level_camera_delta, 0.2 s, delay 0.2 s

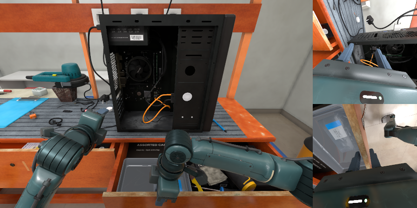R 9 454 255, -20 98 1, 0 1 -100, 28. L -186 284 403, -1 29 96, 38 -88 27, 65. Base. Head 0 29. Camera 1364, 0 48 88, 100 0 0

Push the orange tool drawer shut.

R500500500500500500494
